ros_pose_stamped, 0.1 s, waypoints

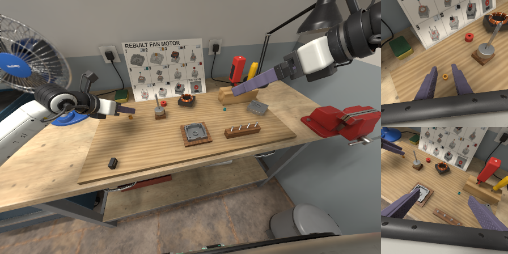R 474 -233 1151, 61 36 -70, 50 -87 0, 128. L 636 216 970, 67 -29 -69, -40 -92 0, 38. Base. Camera 150 -10 1330, 69 -9 -72, -12 -99 0
right_pose: {position: {x: 0.4735, y: -0.2328, z: 1.1513}, orientation: {x: -0.892, y: -0.237, z: -0.371, w: 0.100}}
right_gripper: {position: 0.1280}
left_pose: {position: {x: 0.6362, y: 0.2156, z: 0.9700}, orientation: {x: 0.900, y: -0.186, z: 0.387, w: 0.081}}
left_gripper: {position: 0.0382}
base: {forward: 0.0000, left: 0.0000, turn_left: 0.000}

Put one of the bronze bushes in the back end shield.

right_pose: {position: {x: 0.4739, y: -0.2326, z: 1.1521}, orientation: {x: -0.891, y: -0.244, z: -0.369, w: 0.102}}
left_pose: {position: {x: 0.6353, y: 0.2155, z: 0.9709}, orientation: {x: 0.899, y: -0.187, z: 0.387, w: 0.082}}
